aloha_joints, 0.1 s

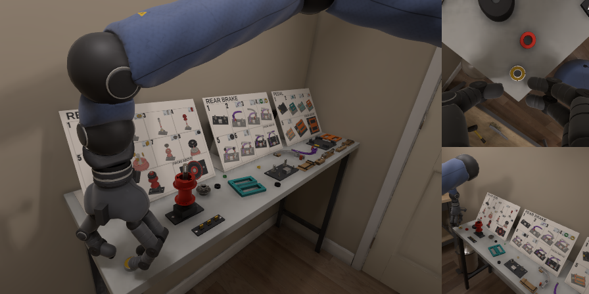R joints 109 19 -124 92 -62 17 -34, 829 -75 40, -1 0 -100, -96 -27 1, 35, tips 0 -30 159, 15 28 160, -15 28 160. Torso joints 674. Base. Camera 548 162 421, 34 -86 -38, -92 -39 7
[1.907, 0.332, -2.166, 1.599, -1.085, 0.303, -0.595, 0.23, 0.000, -0.030, 0.159, 0.015, 0.028, 0.160, -0.015, 0.028, 0.160, 0.674, 0.000, 0.000, 0.000]

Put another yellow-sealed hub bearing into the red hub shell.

[1.903, 0.340, -2.170, 1.600, -1.081, 0.298, -0.602, 0.23, 0.000, -0.030, 0.159, 0.015, 0.028, 0.160, -0.015, 0.028, 0.160, 0.674, 0.000, 0.000, 0.000]
